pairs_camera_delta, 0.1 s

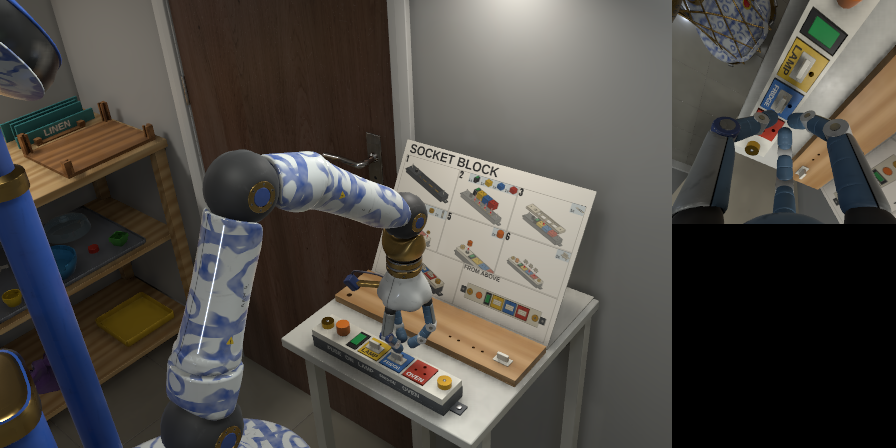R 120 205 1274, 5 87 49, 67 -39 63, 12, tips 0 -17 146, 10 7 144, -10 7 144. Base. Camera 934, -10 -85 -52

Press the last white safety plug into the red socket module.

position x=+45 y=-4 z=-1 rotation rx=+0.6 ry=+0.4 rz=-0.7 grip=+9 thumb thumb_x=+0 thumb_y=-2 thumb_z=+0 index index_x=+6 index_y=+2 index_z=+2 middle middle_x=-6 middle_y=+2 middle_z=+2 | base forward=+0 left=+0 turn_left=+0.0
